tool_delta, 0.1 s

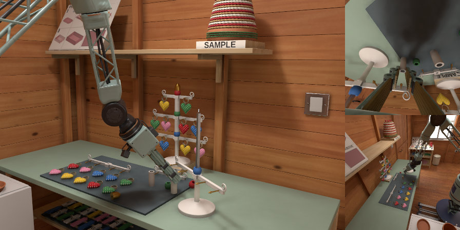R 6 430 1131, 59 77 25, -39 0 92, 23. Base. Camera 510, 0 17 99, 100 -1 0

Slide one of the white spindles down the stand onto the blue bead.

R508500474500500500487
